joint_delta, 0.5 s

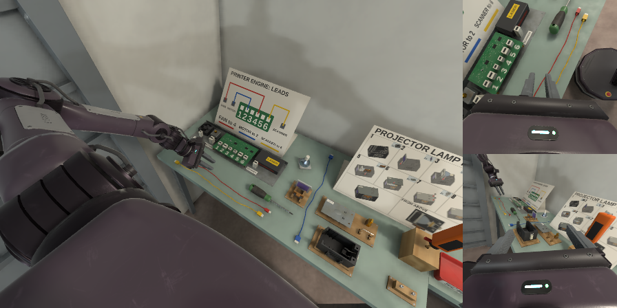R joints -1 76 -58 81 39 64 -130, 395 -343 176, 49 87 -7, 84 -45 31, 110. L joints 6 87 -51 94 -18 22 -150, 410 408 97, 40 -47 -78, -88 -43 -19, 21. Torso joints 855. Base. Head 40 52. Camera 111 48 759, 47 39 -79, 64 -77 0

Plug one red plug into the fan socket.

L577477539492262321405500 B500500500
